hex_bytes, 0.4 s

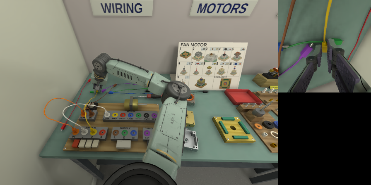R -270 472 532, -39 89 23, -92 -38 -12, 10. Base. Camera 503, 0 69 73, 100 0 0

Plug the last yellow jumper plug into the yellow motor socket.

7D284C72480E837812FF8800800800
